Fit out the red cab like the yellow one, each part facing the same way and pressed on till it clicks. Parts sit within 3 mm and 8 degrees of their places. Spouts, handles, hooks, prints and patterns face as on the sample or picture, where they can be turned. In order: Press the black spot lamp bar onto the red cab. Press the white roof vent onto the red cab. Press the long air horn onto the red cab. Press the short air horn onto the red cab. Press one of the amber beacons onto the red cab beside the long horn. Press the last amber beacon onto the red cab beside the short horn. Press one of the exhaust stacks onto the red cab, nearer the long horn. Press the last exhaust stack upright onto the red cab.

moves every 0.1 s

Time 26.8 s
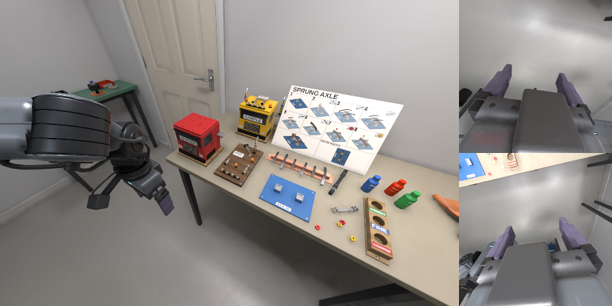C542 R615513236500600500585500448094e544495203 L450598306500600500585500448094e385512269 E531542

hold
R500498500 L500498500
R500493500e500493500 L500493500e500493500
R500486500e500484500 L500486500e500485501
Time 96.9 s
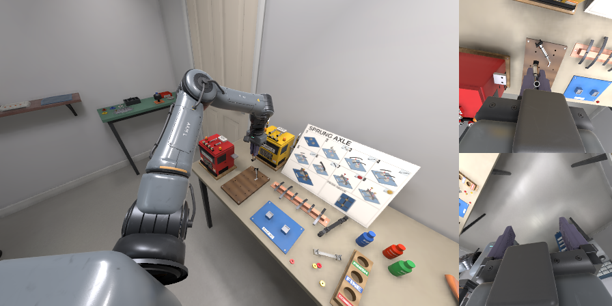C539 R571513142500600500508500400094e503494180 L531627411501600500565500424012e476534364 E585539

L467467525
L467469526
L466470527
L465472527
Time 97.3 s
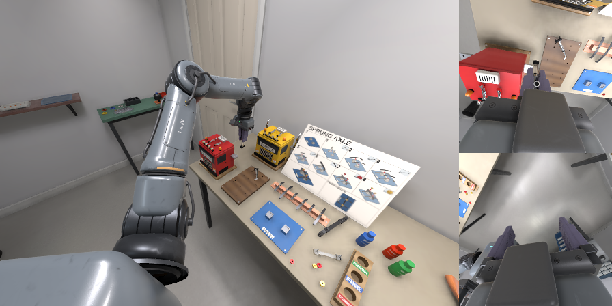C539 R571513142500600500508500400094e503495180 L516613423500600500565500424012e471528361 E585539

L465474527e502491494
L464476528
L462478529
L461482530
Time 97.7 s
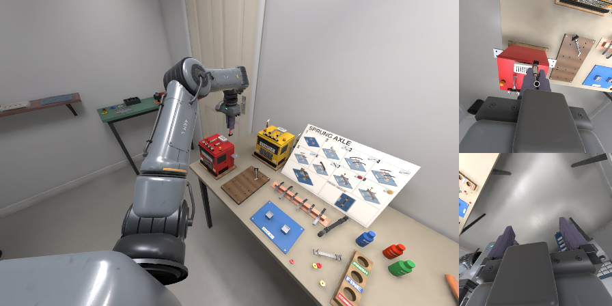C539 R571513142500600500508500400094e503495180 L500603435500600500565500424012e472526360 E585539

L460487531
L460495531
L460504531
L464519528
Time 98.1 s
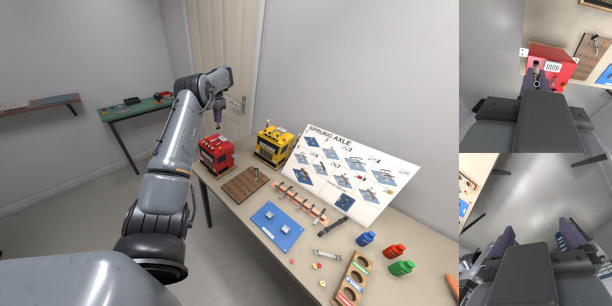C539 R571513142500600500508500400094e503495180 L482602449500600500565500424012e475535364 E585539

L471532523501500501500
L481541515
L490542508
L497534503
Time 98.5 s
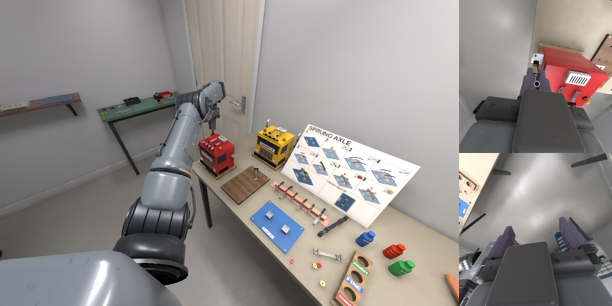C539 R571513142500600500508500400094e503495180 L475619455499600500565501424012e472548370 E585539

L500523501
L500514501
L500507500
hold
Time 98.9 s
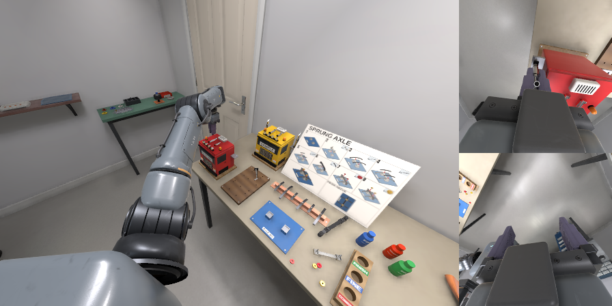C539 R571513142500600500508500400094e503495180 L475624455499600501565501424012e471551371 E585539

hold
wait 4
L500502500
L500504500
L500504500
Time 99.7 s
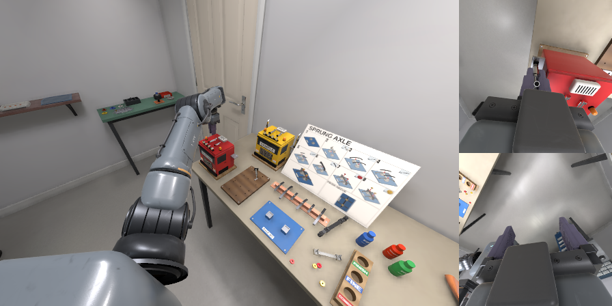C539 R571513142500600500508500400094e503495180 L475625455499600501565501424012e471551371 E585539

L500504500
L500504500
L500504500
L500505500
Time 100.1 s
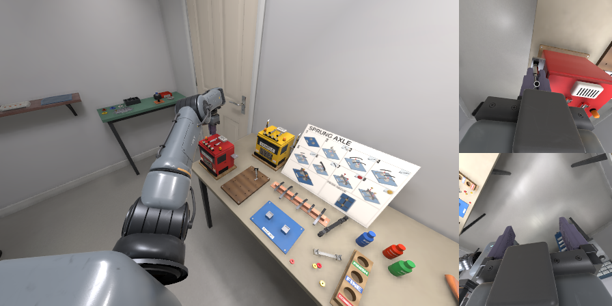C539 R571513142500600500508500400094e503495180 L475627455500600501565501424012e471552371 E585539

L500506499
hold
hold
L500508498
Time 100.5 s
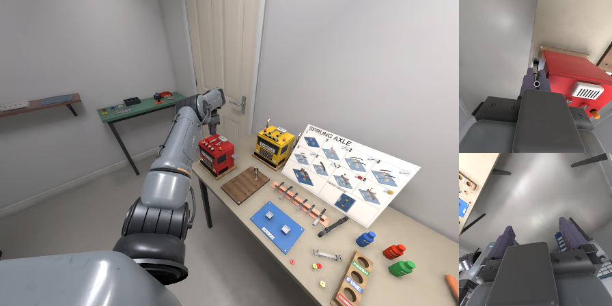C539 R571513142500600500508500400094e503495180 L475627455499600501565501424012e471552371 E585539

L500509498
L500511498
L500513497
hold
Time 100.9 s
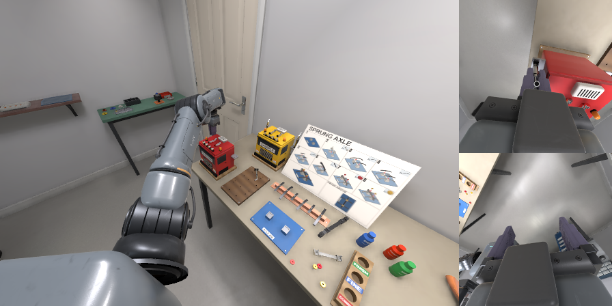C539 R573514139500600500508500400094e505496176 L476628452499600501565501424012e471553368 E585539

hold
hold
L500507499
L500502500500500500510
L500501500500500500507
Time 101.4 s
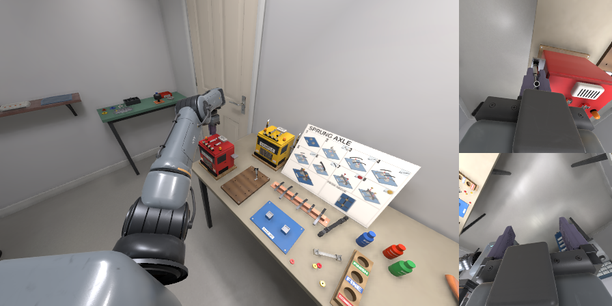C539 R571513142500600500508500400094e503495180 L475627455500600501565501424012e471552371 E585539

hold
hold
hold
hold
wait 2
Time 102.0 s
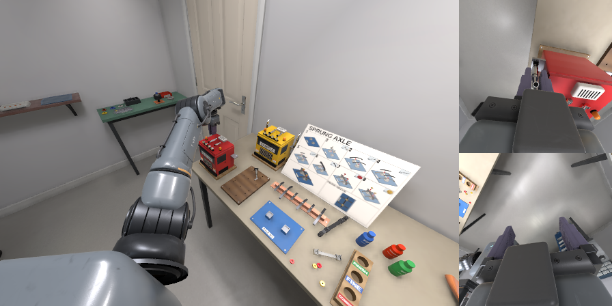C539 R571513142500600500508500400094e503495180 L475627455500600501565501424019e471552372 E585539

L500494500
L500486500
L501473500
L503464498500501500500
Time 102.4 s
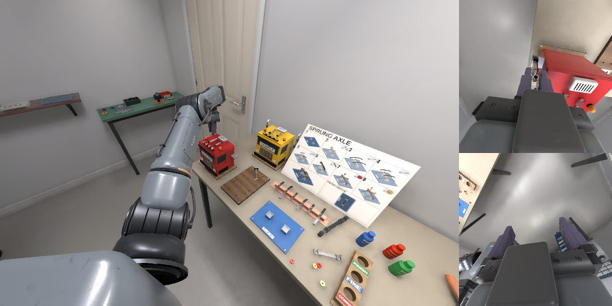C539 R571513142500600500508500400094e503495180 L475621455500600501565501424019e472549371 E585539

L513465490502508500500
L524473481504516500509e490454482
L533486473506523501500
L537498469507528502500
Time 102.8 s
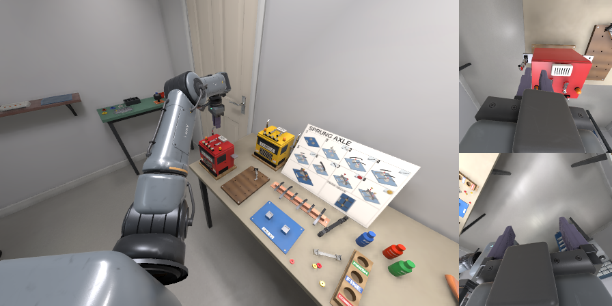C539 R571513142500600500508500400094e503495180 L484609448500600507546506412021e467532364 E585539

L538505469508531502500
L537508472509533503500
L535510474509534505500
L532511475509533506500
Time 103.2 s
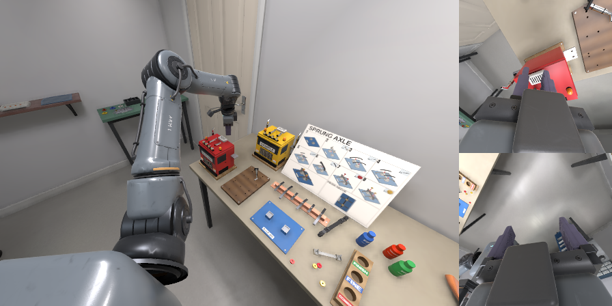C539 R571513142500600500508500400094e503495180 L501612435501598521498521402028e461521357 E585539

L530512476510532507500e506485488
L530513477510532508500e512486489
L529515478509532510500e511493495
L528516479510532511500e504503503
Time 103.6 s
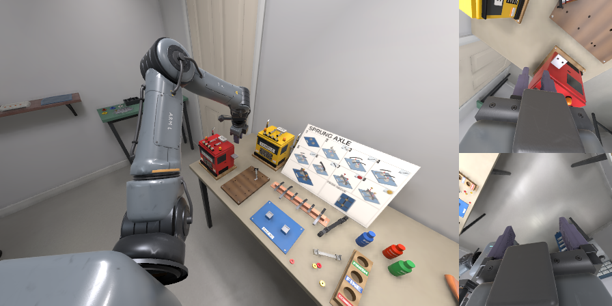C539 R571513142500600500508500400094e503494180 L514618424503594534448531420028e465516353 E585539

L528517479510531511500e507506505
L528519479510531513500e518503501
L528522478510530514500e524506503
L528525478510529515500e526511506
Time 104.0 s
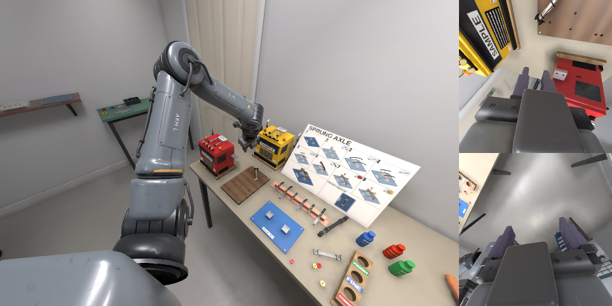C539 R572513142500600500508500400094e503495180 L526626415505588547413526459028e471519354 E585539

L528530479511528516500
L527536480510527516500e539520507
L521539483508522514500e533527511
L514539488507517511500
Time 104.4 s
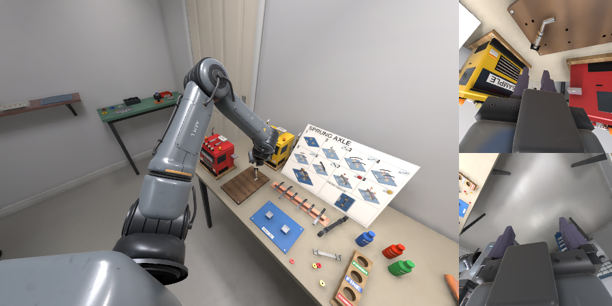C539 R571513142500600500508500400094e503494180 L538642406505581558400507500028e487528357 E585539

L507533494505510506500
L503524498502505503500
L501513501
L500506501
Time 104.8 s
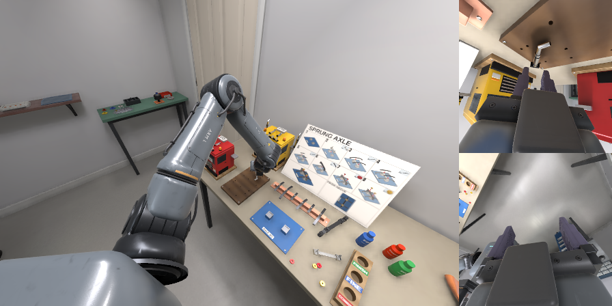C539 R571513142500600500508500400094e503495180 L540653405506579561401499511028e495535359 E585539

L500502500
hold
hold
L500500500
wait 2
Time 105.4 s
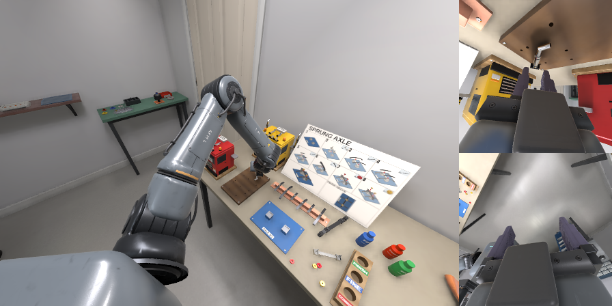C539 R571513142500600500508500400094e503495180 L540654405506579561401500510028e495536359 E585539

L500505500
L500511500
L500515499
L501516500
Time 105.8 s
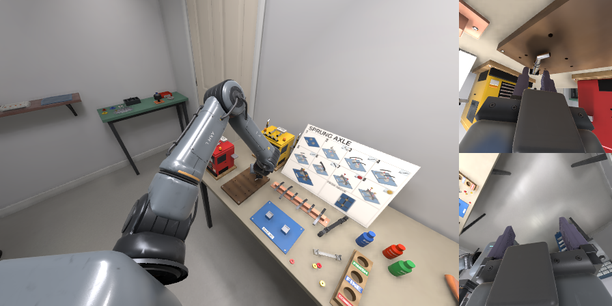C539 R571513142500600500508500400094e503495180 L540659404506579561401500510028e497539360 E585539

L500512500
L500506500
L500502500
hold
L500500500500500500472
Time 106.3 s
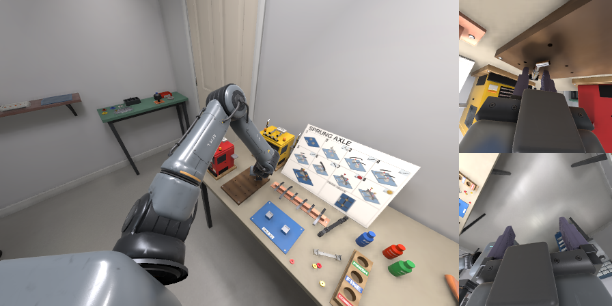C539 R571513142500600500508500400094e503495180 L540661404506579561401500510028e498541361 E585539

hold
hold
hold
hold
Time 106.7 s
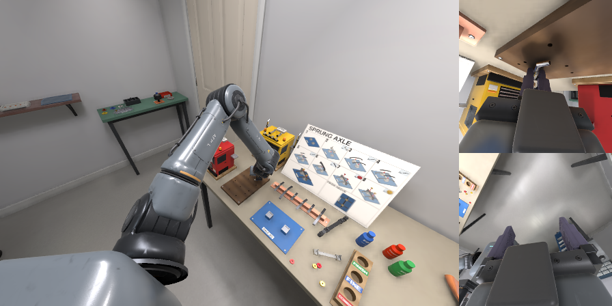C539 R571513142500600500508500400094e503495180 L540661404506579561401500510012e498541361 E585539

hold
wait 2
L500495500500501501500
L499490500500503503500
L496486501501506507500e502486492
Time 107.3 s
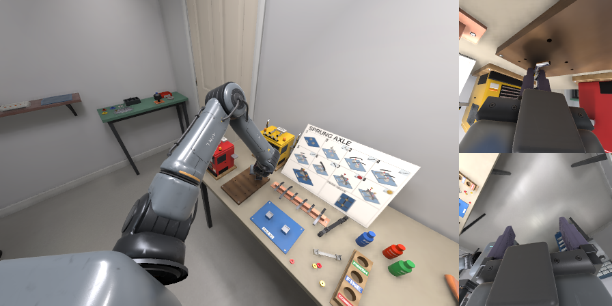C539 R571513142500600500508500400094e503495180 L540659405506579561401498513012e497540360 E585539

L492484503501510513500
L489481504500515520500e501485491
L488480505500519525500e497488495
L487481504499521527500e495493498
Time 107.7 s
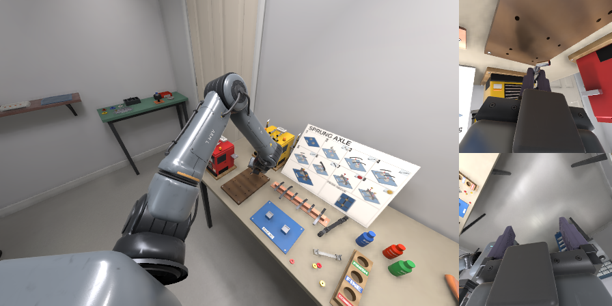C539 R571513142500600500508500400094e503494180 L535651406497579561411471534012e498533357 E585539

L488483504498521527500e495496500
L488485504498521527500e498497499
L488485504497522527500e499499500
L488486504495522528500e502497497
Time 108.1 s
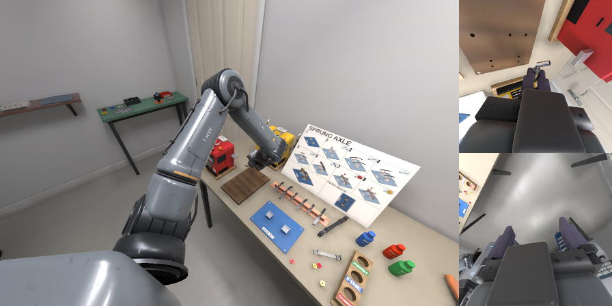C539 R571513142500600500508500400094e503494180 L530644408485577562445442560012e496531356 E585539

L489486504494521528500e503498497
L489485504494520528500e501501500
L488486504493520527500e501500500
L488487504492520527500e507496494
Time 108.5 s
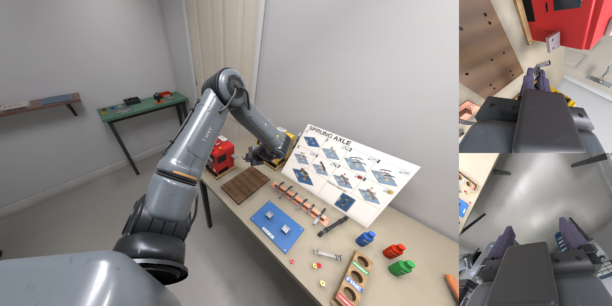C539 R571513142500600500508500400094e503494180 L525637410472574561495435576012e496531356 E585539

L488486504491520527500
L488485504490520527500e509495492
L487484504489519528500e505498496
L486484504488518528500
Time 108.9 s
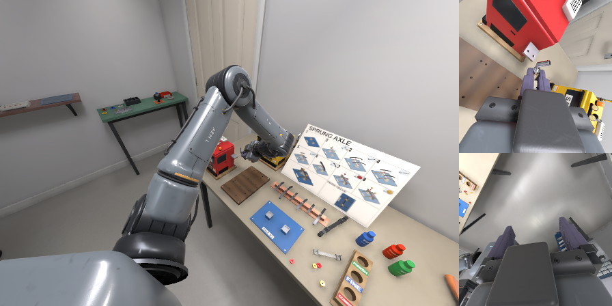C539 R571513142500600500508500400094e503495180 L519631411460569560542455579012e500529353 E585539

L485484505487518527500
L483483506487517525500
L482484507488515522500
L486492505492510516500
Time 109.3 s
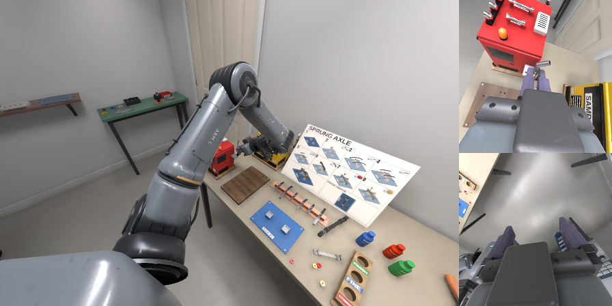C539 R571513142500600500508500400094e503495180 L512623414450563559572492569012e503525348 E585539

L491502503495506510500
L495506502497503505500
L499505501
hold
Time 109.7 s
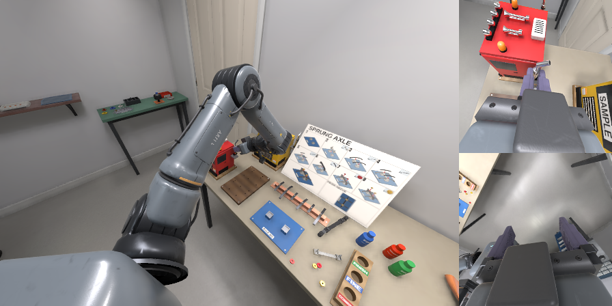C539 R571513142500600500508500400094e503495180 L509625415448561559576503565012e504527348 E585539

hold
hold
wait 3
L500502500
L500504499
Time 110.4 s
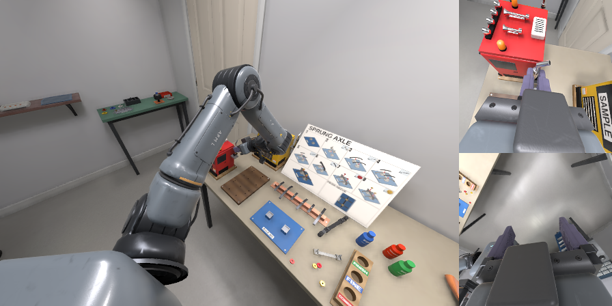C539 R571513142500600500508500400094e503495180 L509625415448562559576502565012e505527348 E585539

L500504499
L500504500
L500504500
L500504500
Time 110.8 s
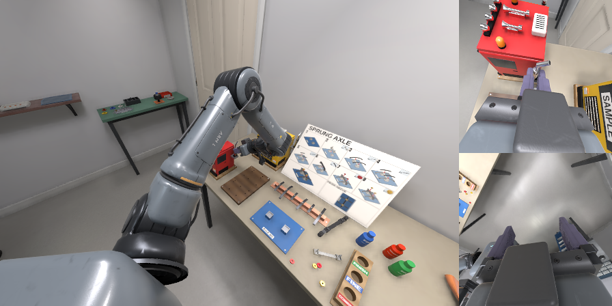C539 R571513142500600500508500400094e503495180 L509627415448562559576502565012e505528349 E585539

L499505500
L499506499
L499507499
hold
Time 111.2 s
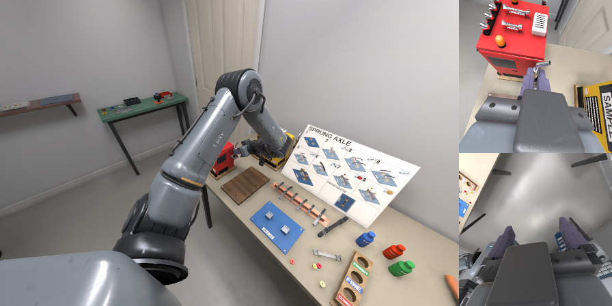C539 R571513142500600500508500400094e503495180 L509628415447560560576502565012e506529349 E585539

hold
L499508499
L499509499
L499510499
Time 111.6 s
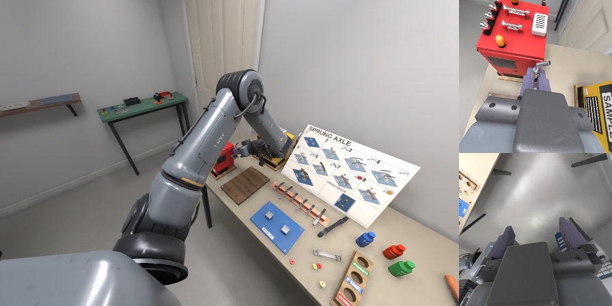C539 R571513142500600500508500400094e503495180 L509628415447560560576502565012e507529348 E585539

L499511498
hold
L498512499
hold
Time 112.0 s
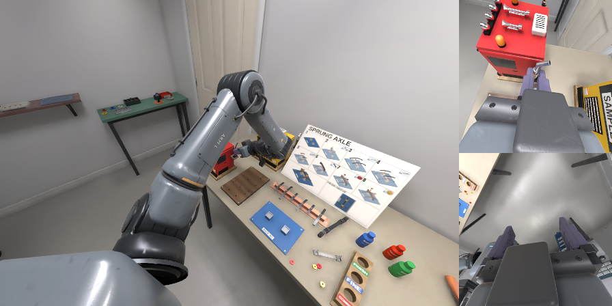C539 R571513142500600500508500400094e503495180 L509628415447559560576502565012e507530348 E585539

hold
L498513498
L498515497
L498517497
L499518497
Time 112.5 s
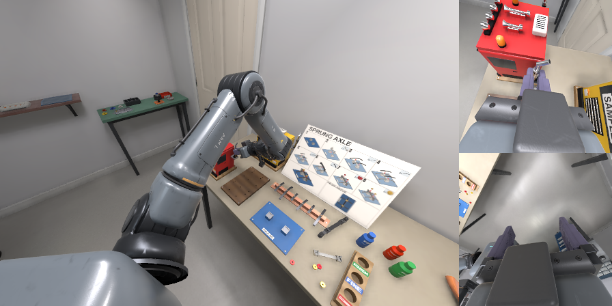C539 R573514139500600500508500400094e505496176 L510629411446558561576502565012e508531345 E585539

hold
hold
L500510498
L500504499495501497512
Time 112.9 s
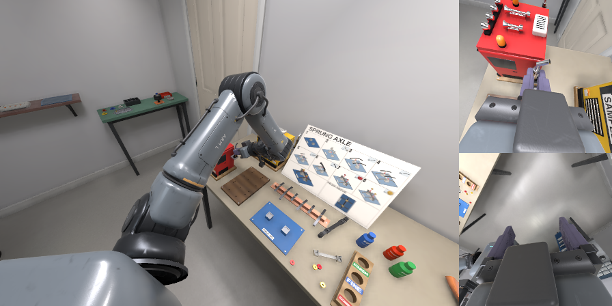C539 R573514139500600500508500400094e504496176 L510629411446558561576502565012e509531345 E585539

L500502500
hold
hold
hold
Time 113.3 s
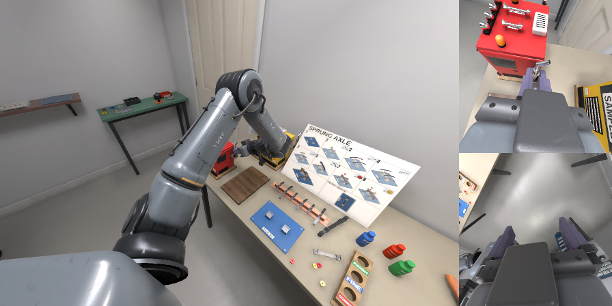C539 R571513142500600500508500400094e504495180 L509628415447561560576502565021e506529349 E585539

hold
hold
hold
L503498497
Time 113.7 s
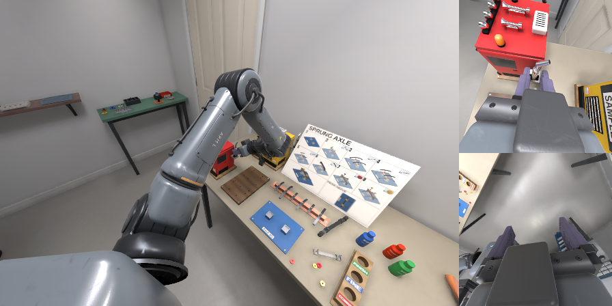C539 R571513142500600500508500400094e503495180 L509628415448562559576502565024e505529349 E585539

L506494493
L511488488
L515482484500500500540
L518473481500500500540
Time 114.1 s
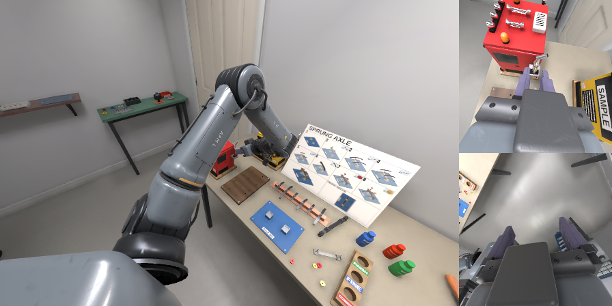C539 R571513142500600500508500400094e503495180 L514623410448562559576502564024e507525346 E585539

L519469478500500500540
L519472478500500500540e500488489
L518478479500499500540e499495496
L514485484500499500532e500499498
